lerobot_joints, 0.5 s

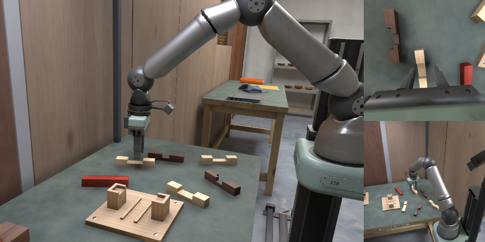R joints 76 46 0 86 0 48 -3, 185 -578 900, 1 0 -100, 96 28 1, 44. Torso joints 550. Base. Camera 920 -218 1227, -92 -29 -26, -31 95 6
{"j1.pos": 76.1, "j2.pos": 46.2, "j3.pos": 0.0, "j4.pos": 85.6, "j5.pos": 0.4, "j6.pos": 47.9, "j7.pos": -2.7, "grip.pos": 40, "t1.pos": 549.7, "forward.pos": 0.0, "left.pos": 0.0, "turn_left.pos": 0.0}

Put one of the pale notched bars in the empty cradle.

{"j1.pos": 77.0, "j2.pos": 47.9, "j3.pos": 0.4, "j4.pos": 82.4, "j5.pos": -0.5, "j6.pos": 49.3, "j7.pos": -3.2, "grip.pos": 40, "t1.pos": 549.3, "forward.pos": -0.2, "left.pos": 0.0, "turn_left.pos": 0.0}
